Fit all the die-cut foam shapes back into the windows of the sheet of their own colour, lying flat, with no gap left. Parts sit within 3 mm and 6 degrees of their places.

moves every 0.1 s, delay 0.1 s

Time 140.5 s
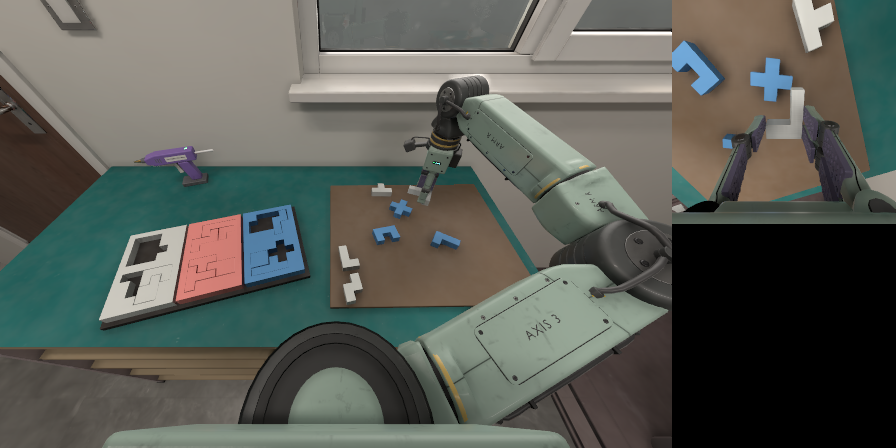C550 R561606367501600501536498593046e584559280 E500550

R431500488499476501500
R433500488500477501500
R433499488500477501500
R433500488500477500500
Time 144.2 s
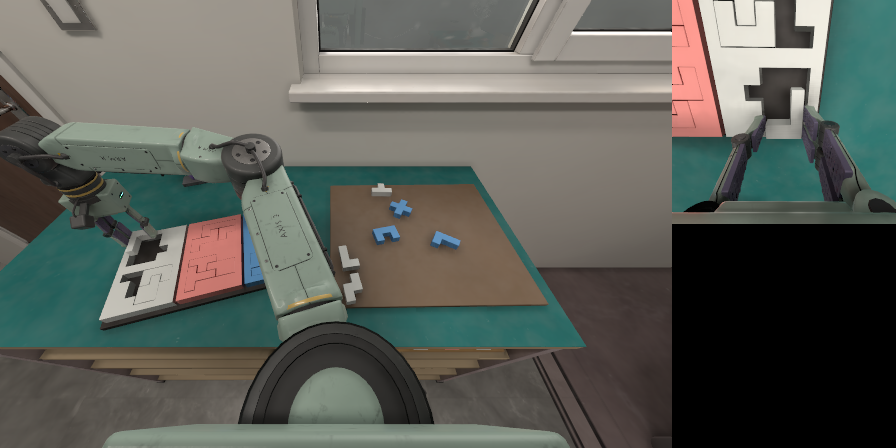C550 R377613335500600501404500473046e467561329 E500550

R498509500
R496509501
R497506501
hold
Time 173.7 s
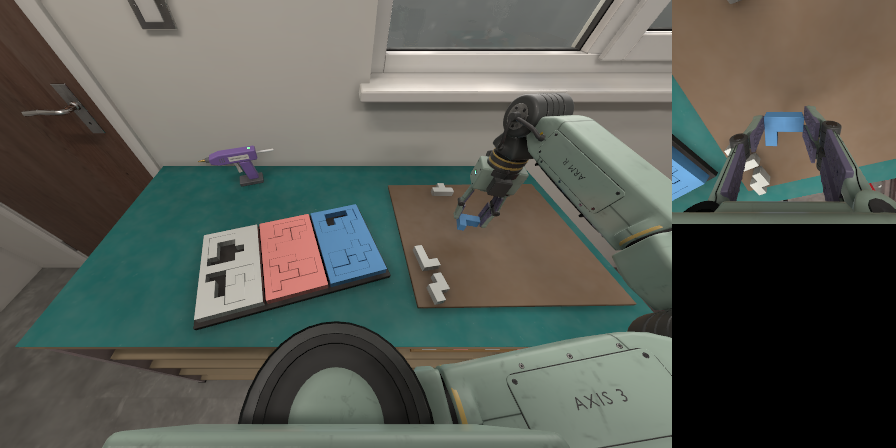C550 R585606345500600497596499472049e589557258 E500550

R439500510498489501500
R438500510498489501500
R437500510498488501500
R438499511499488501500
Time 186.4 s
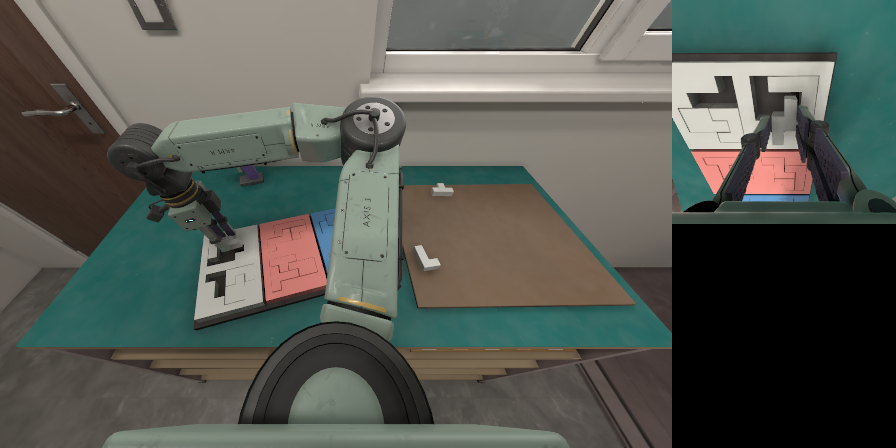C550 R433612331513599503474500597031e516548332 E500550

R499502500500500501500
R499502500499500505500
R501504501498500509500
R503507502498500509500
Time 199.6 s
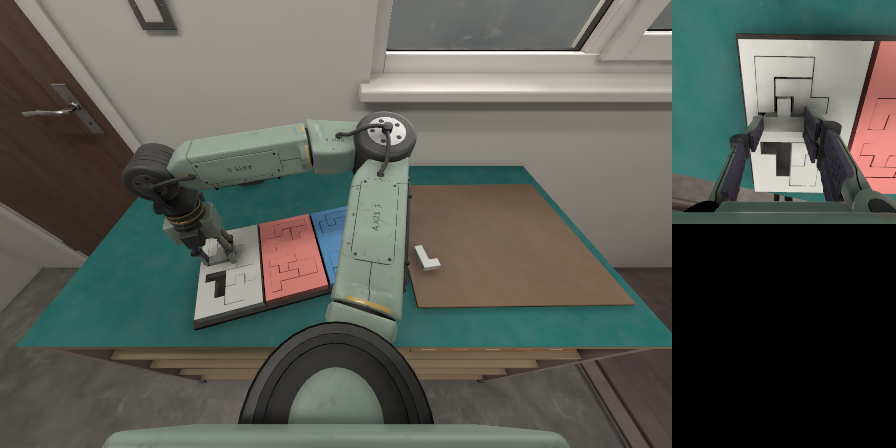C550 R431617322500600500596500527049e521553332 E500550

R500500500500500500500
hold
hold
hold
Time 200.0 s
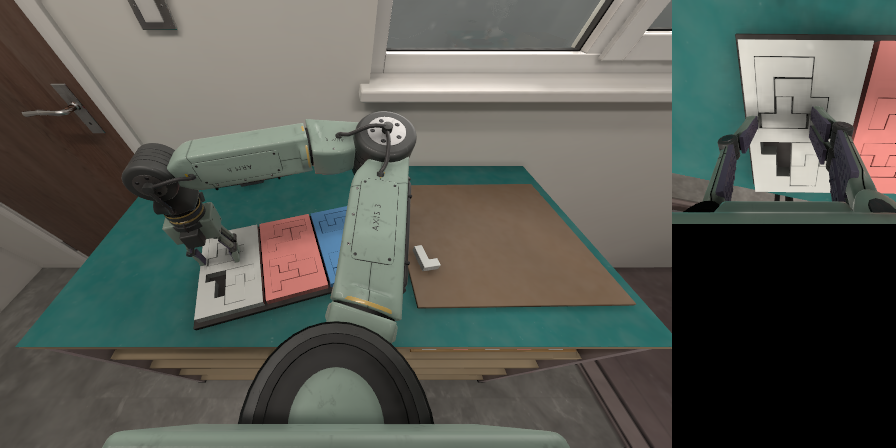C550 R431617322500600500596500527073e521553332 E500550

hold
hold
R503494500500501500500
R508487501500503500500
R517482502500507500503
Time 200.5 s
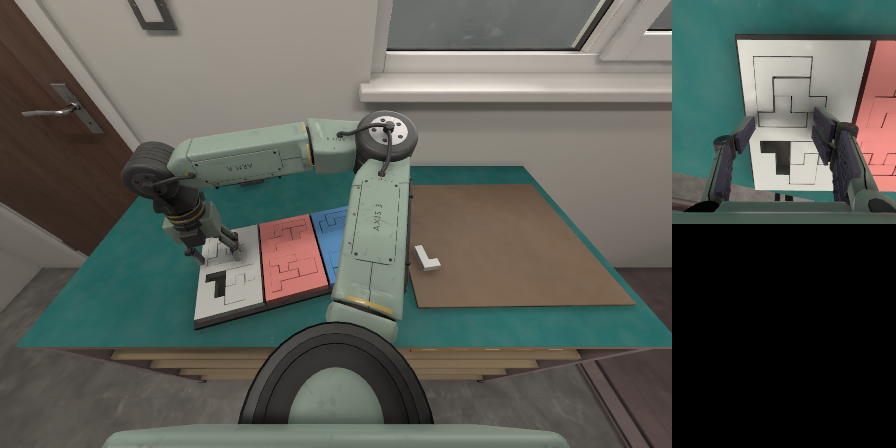C550 R432614322500600500597500525072e523552332 E500550

R527482502500510500500
R541484503500515500500
R552487504500519500500e552496477
R559491505499523500500
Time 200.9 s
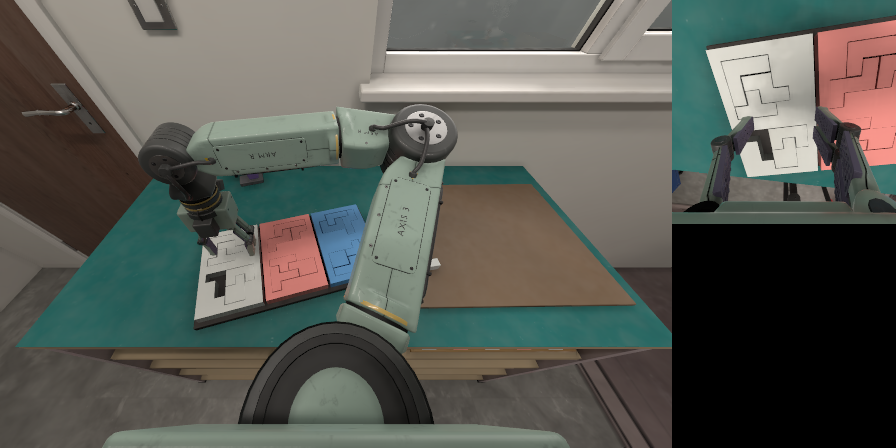C550 R445608323499600501600501509075e533548327 E500550

R561494505499523500500
R563497505500524499500
R565498504500524499500
R563500504499524499500e550507452
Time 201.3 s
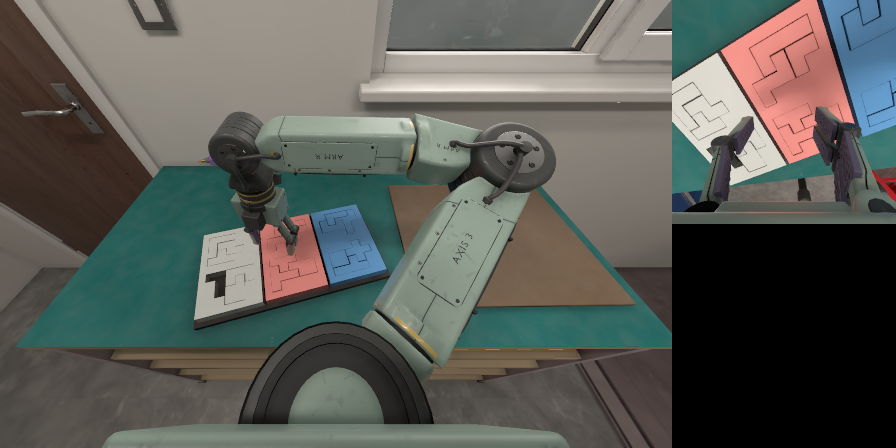C550 R473606325499600501596501472075e563548308 E500550

R562500504499524499500
R563501503499524499500
R564500502500524500500
R564500501500524500500
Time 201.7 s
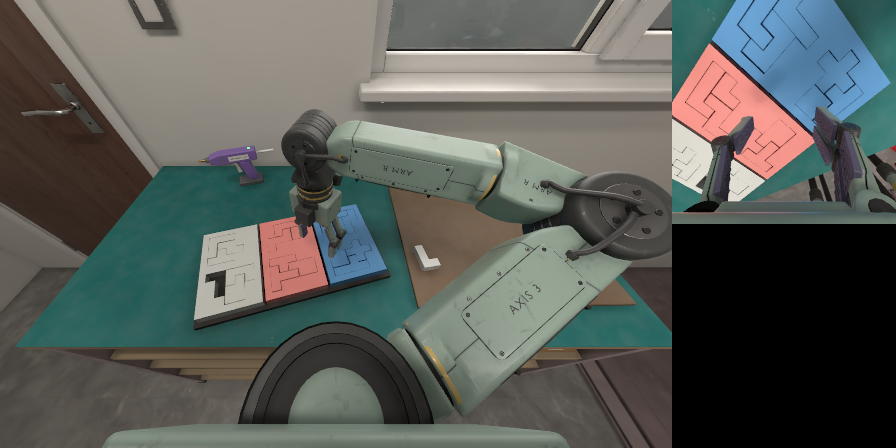C550 R499606326499600501581501442075e580552285 E500550

R564500500500524499500e525510442
R563500500499524499500
R563501500499524499500
R564502499500524499500
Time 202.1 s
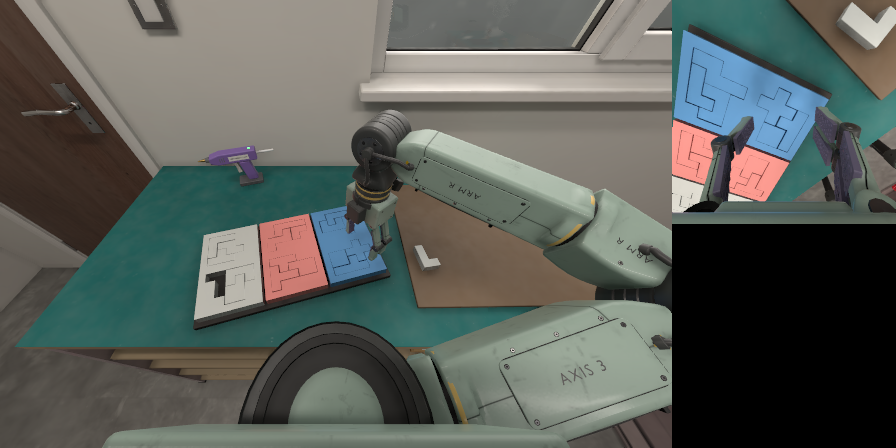C550 R525605326499600500557501418075e589556262 E500550

R563504499500524499500
R558506499500522499500
R552508499500520499500e502508470
R543509499500516499500
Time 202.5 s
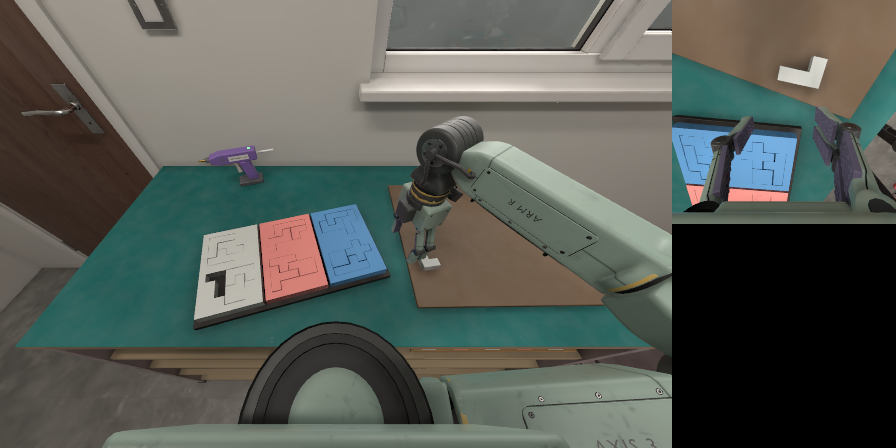C550 R549608325499600501529501404075e590558245 E500550

R533510499500512499500
R521508500500508499500
R513506500500505500500
R505503500
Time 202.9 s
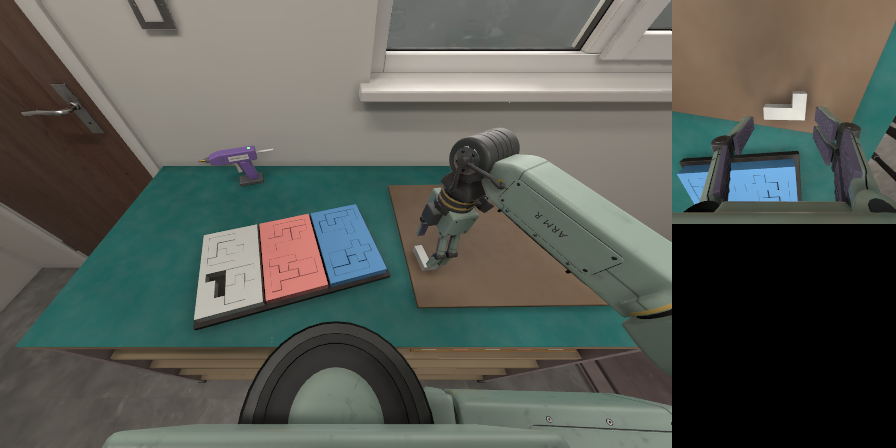C550 R558611325500600501516501401075e591560240 E500550

R502502500
R500500501500500499500
hold
hold
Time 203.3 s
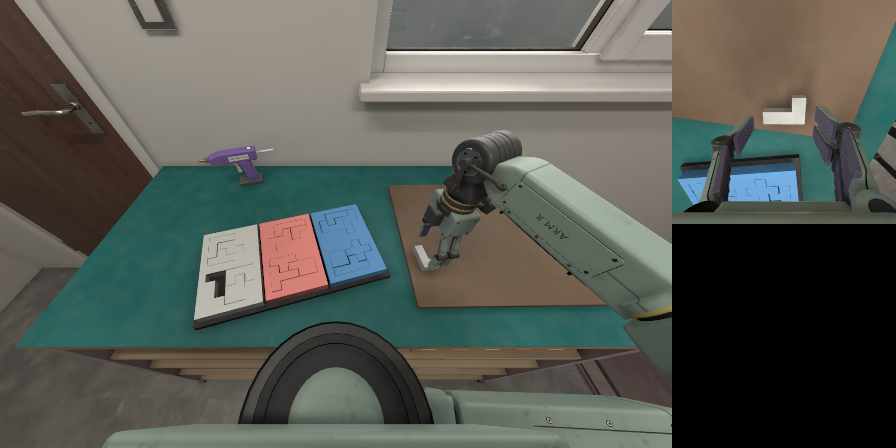C550 R559611325500600501515501401075e591561240 E500550

R499507500
R499514500
R499518500
R500516500
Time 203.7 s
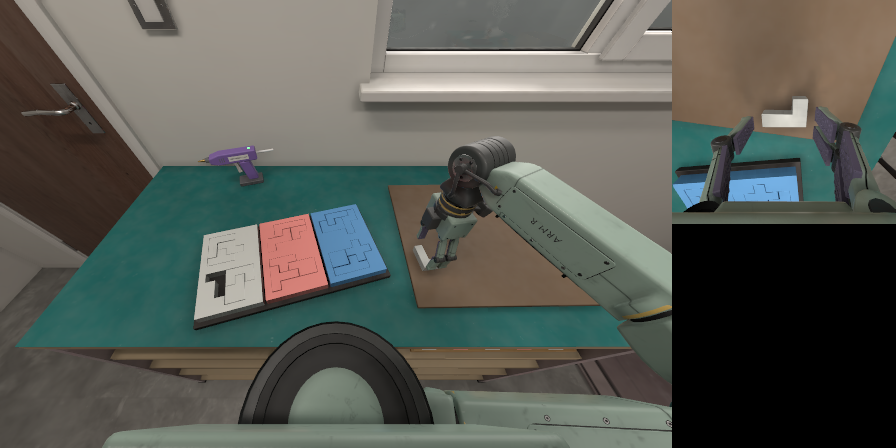C550 R559615325500600500516500401075e591562240 E500550

R500513499
R500509499
hold
hold
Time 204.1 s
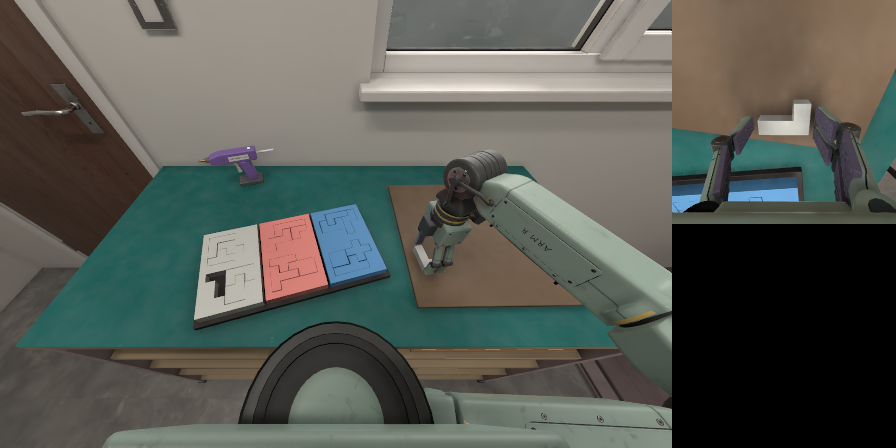C550 R559620325500600500516500401075e591564240 E500550

hold
R500500500499500500473
hold
R500500501500500500500
hold
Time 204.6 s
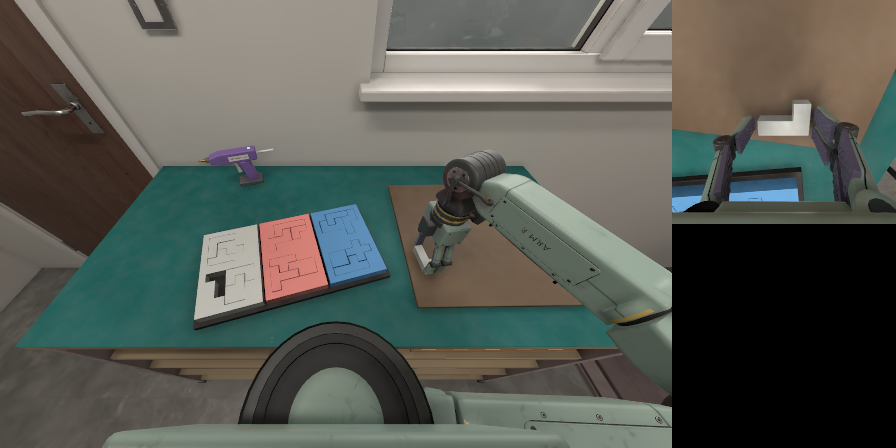C550 R559620325500600500516500401066e591564240 E500550

R500500500
hold
hold
hold
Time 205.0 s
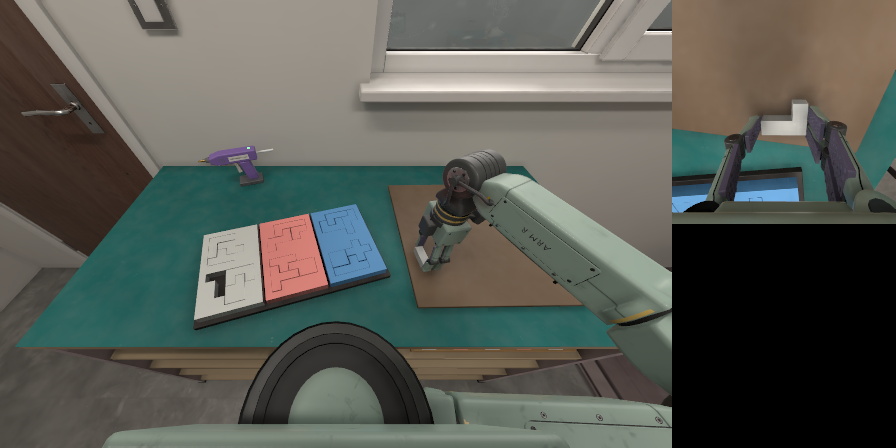C550 R559620325500600500516500401052e591564240 E500550

hold
hold
R500493500
R500485500
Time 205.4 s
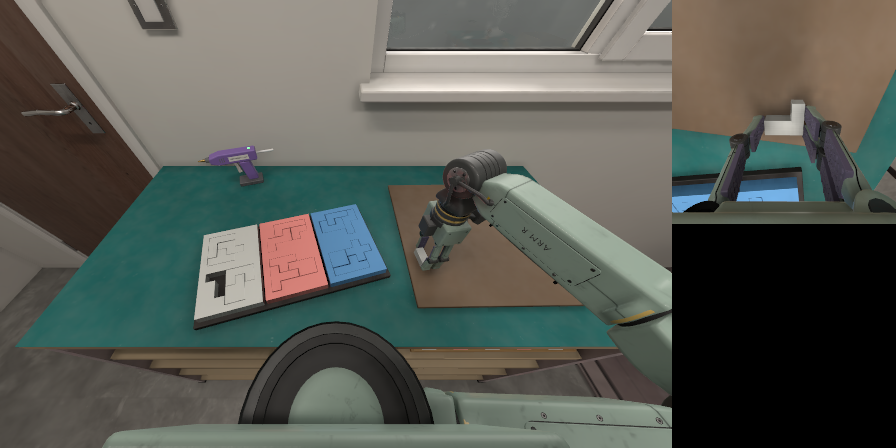C550 R559620325500600500516500401049e591564240 E500550

R497477500500498500500
R493476501500495500500
R486479502500489499500
R477483502500483499500
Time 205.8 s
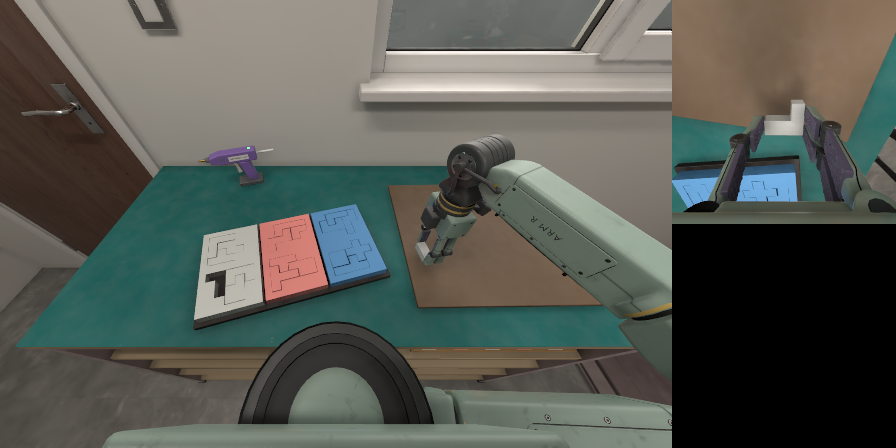C550 R557611325500600500520500402049e590559242 E500550

R467488503500476499500e500497521
R461492504500471499500e500501528
R455496504500467499500
R454499503501466499500
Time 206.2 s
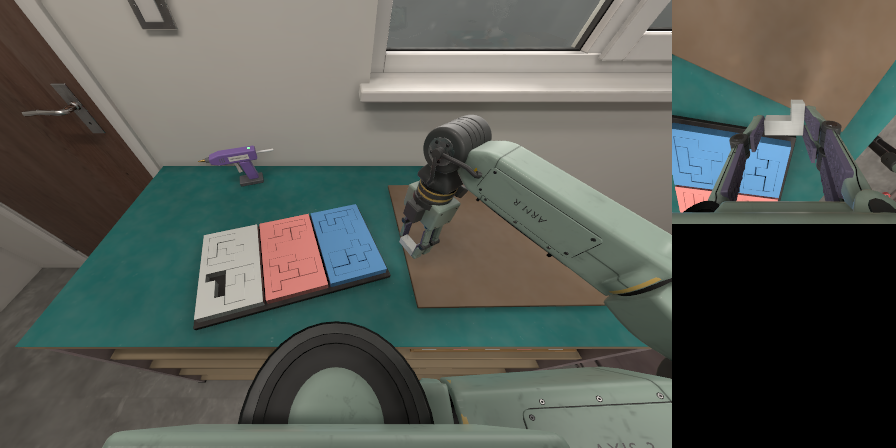C550 R543606326502600501553500415049e590558252 E500550

R452500503501465500500
R451500503501465500500
R452500502501465500500
R452501501501465500500
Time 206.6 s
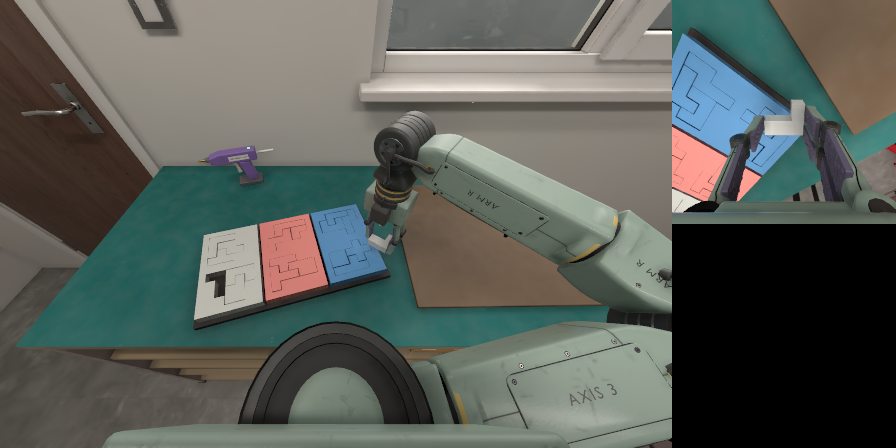C550 R524606328502600503587499451049e588558267 E500550

R452501499501465500500
R452500498501465500500e485504544
R452500496501465501500e483506543
R452500495501465501500e480505543
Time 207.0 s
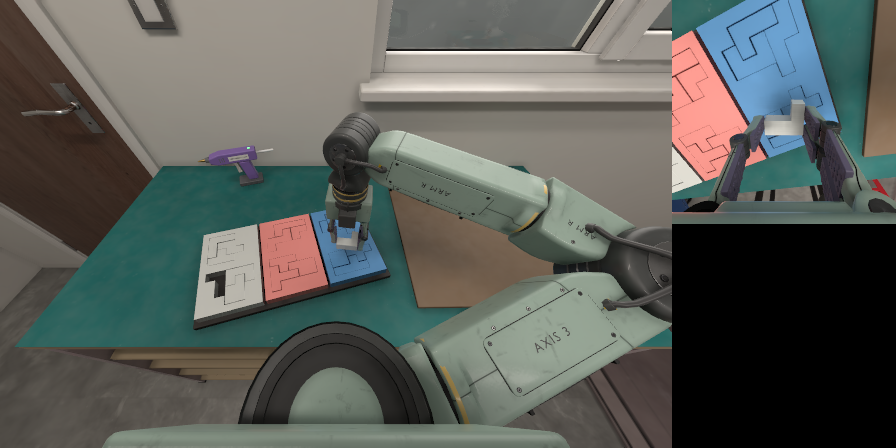C550 R504606327501600505600499499049e582559285 E500550

R453500494501465501500
R453500492501466501500
R452501490501465502500
R452501489501464502500
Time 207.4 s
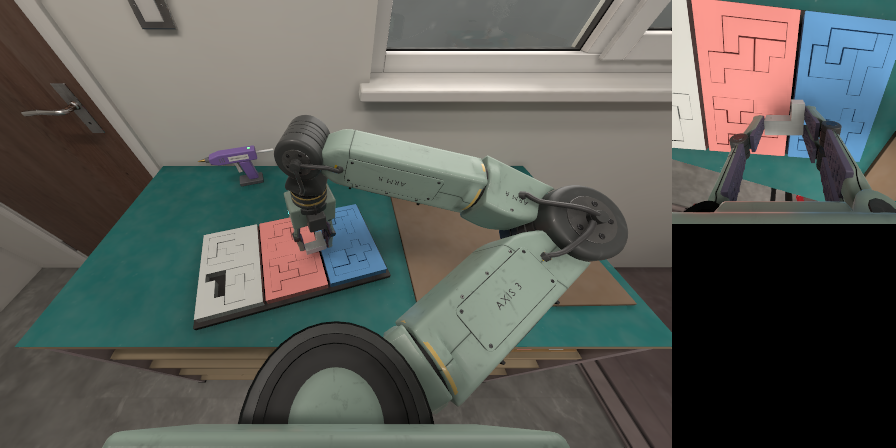C550 R484606324498600506589499546049e571560303 E500550

R454500488501465501500
R454500486501465501500
R454500484501465502500
R456500484500466502500e461509532
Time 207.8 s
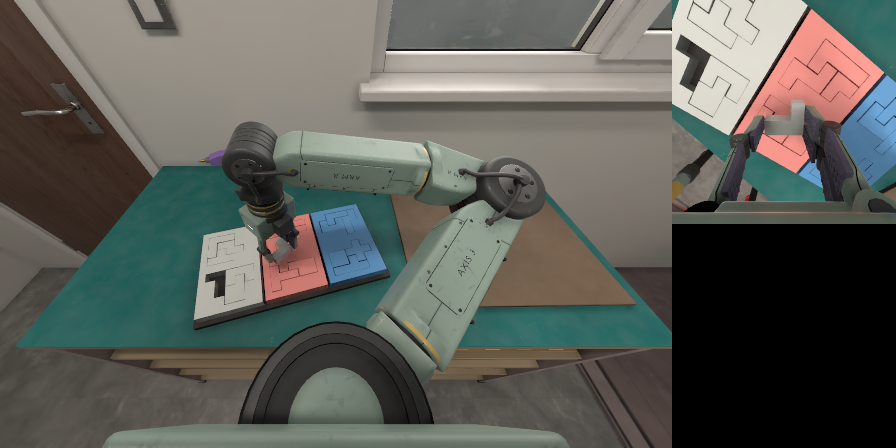C550 R466606319494600505555499583049e557561317 E500550

R454501483500464502500
R456503483500465502500
R460505483500469502500
R463506484500471502500
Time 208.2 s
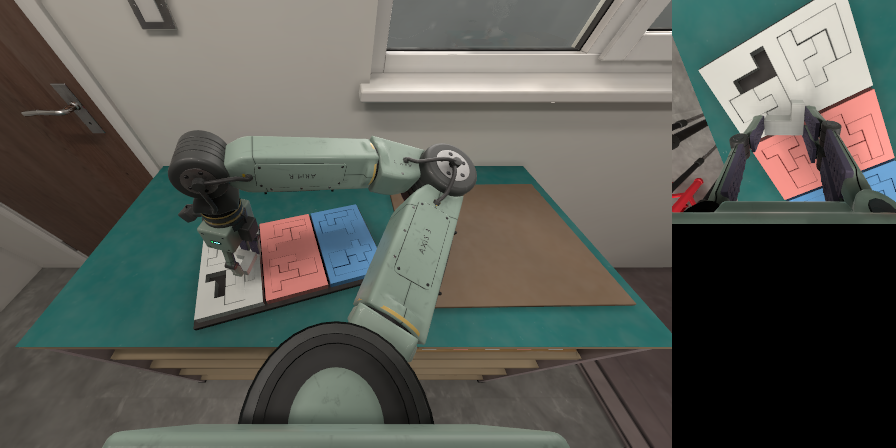C550 R449607313491600501515500599049e543563327 E500550

R470508488500477502500
R477508490500482501500
R486506494500489501500
R491505496500493501500
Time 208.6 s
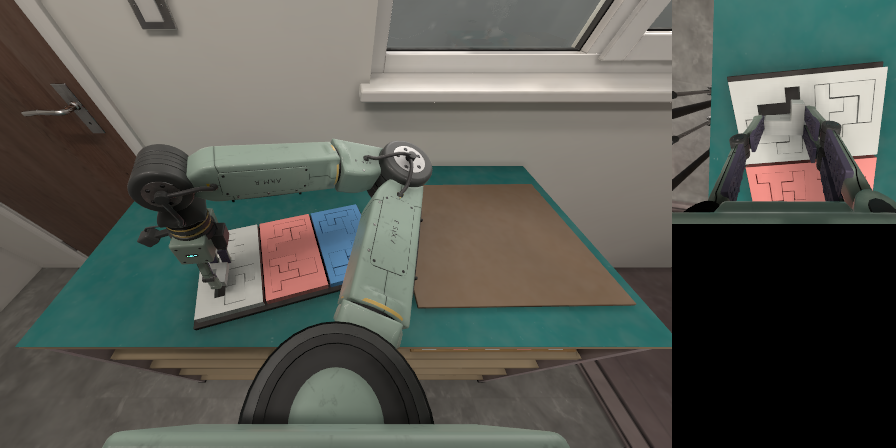C550 R436610307490599497478500598049e527566333 E500550

hold
hold
hold
R501503500500500501500
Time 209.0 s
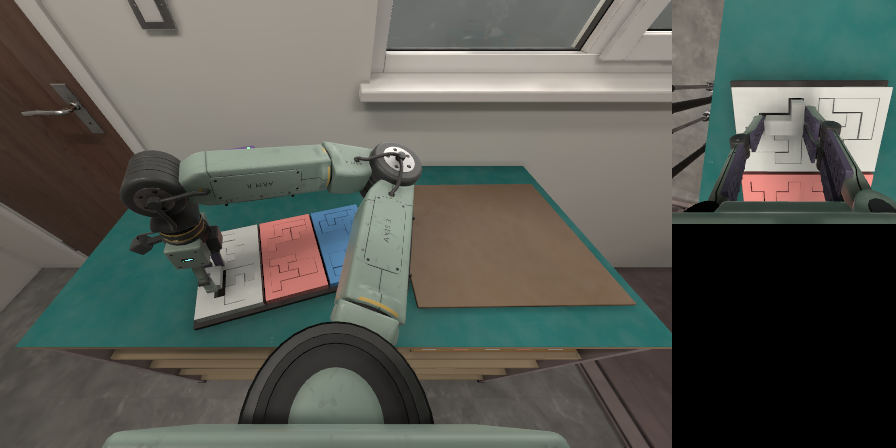C550 R434611307489599497474500597049e527567334 E500550

R501506500500499501500
R501507500
R500505500
R501503500
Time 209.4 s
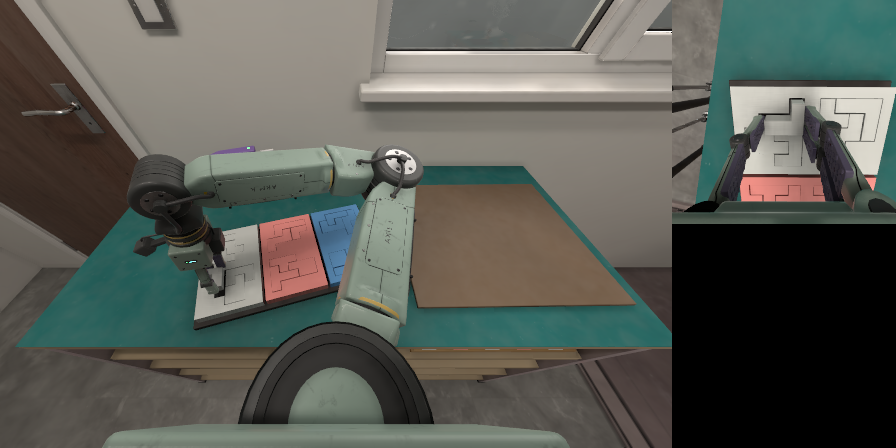C550 R435613307488599497473500596049e528568334 E500550

R501502500
R500502500501500496500
R498504499502500491500
R497506498502500491500
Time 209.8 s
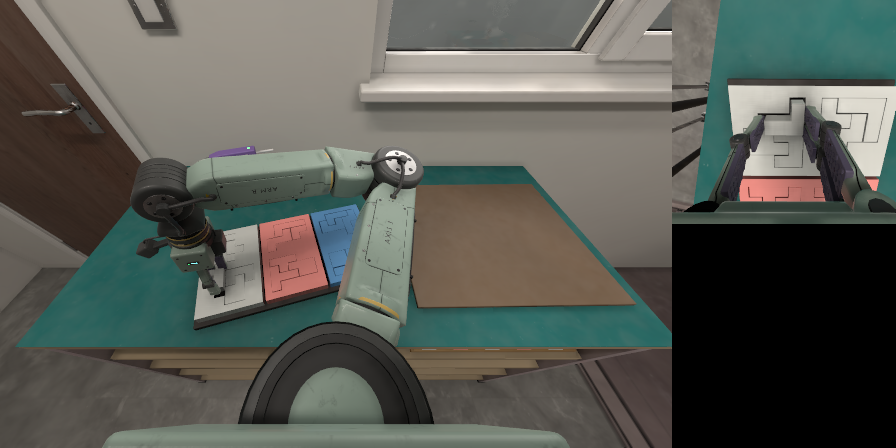C550 R435614307489599497473500596049e527568334 E500550

R498508498502500493500
hold
R500502500
hold
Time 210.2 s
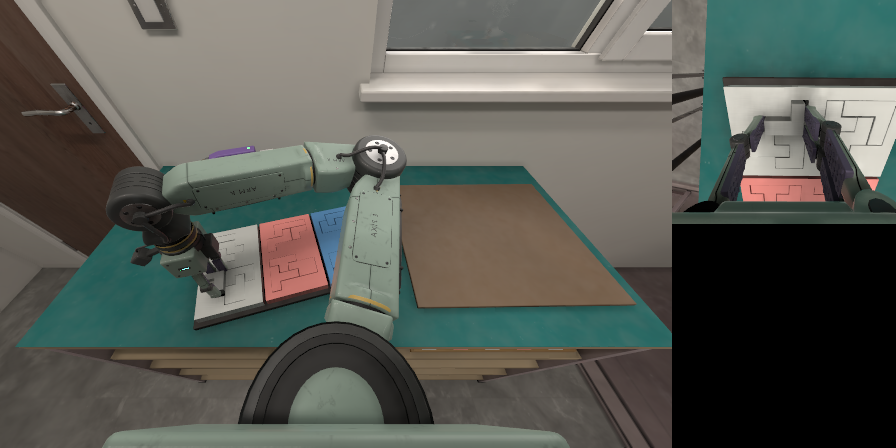C550 R434617306500600500473500596049e520564335 E500550

hold
hold
R500500500500500500524
hold
hold
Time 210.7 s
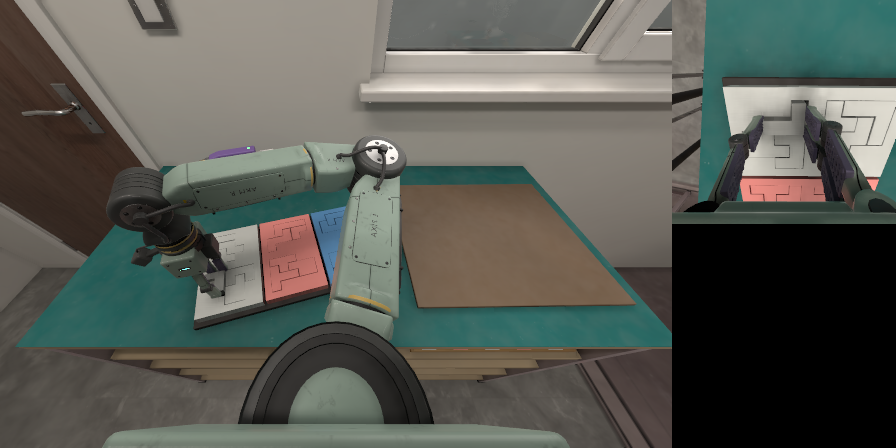C550 R434617306500600500473500596054e520564335 E500550

hold
hold
hold
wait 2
R500492499
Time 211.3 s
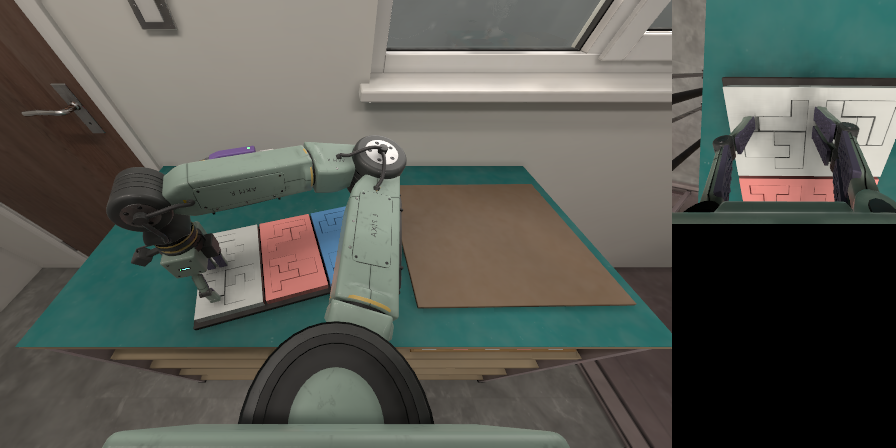C550 R434617306500600500473500596073e520564335 E500550

R500482499
R500469500
R500461501e497483497
R500455501e497479496
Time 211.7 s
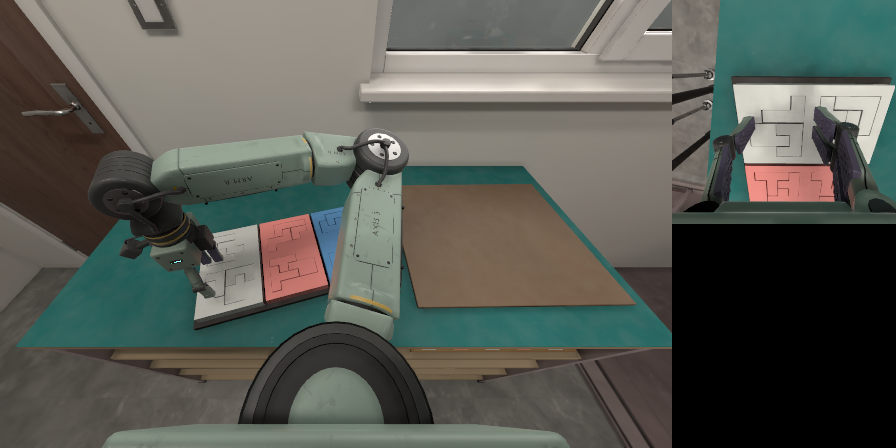C550 R434608306499600500473500596073e520561335 E500550

R500454500e500463490
R500454500e501460488
R500459500
R500469500
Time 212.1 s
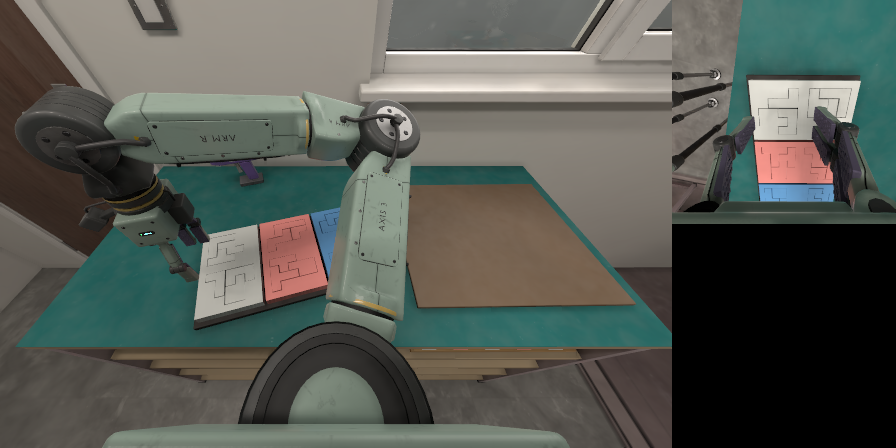C550 R434587306499600500473500596073e519546331 E500550

R500480500
R500490500
hold
R500500500
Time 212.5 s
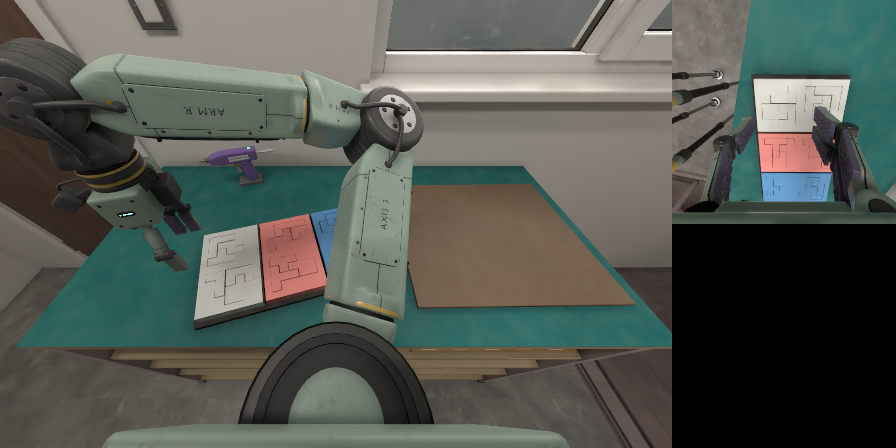C550 R434582306499600500473500596073e519543330 E500550

hold
R500500500
hold
hold
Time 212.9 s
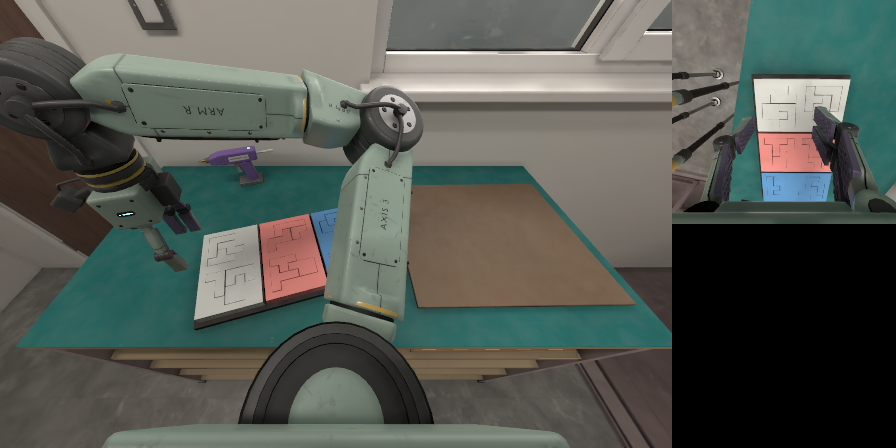C550 R434582306500600500473500596073e519543330 E500550

hold
hold
hold
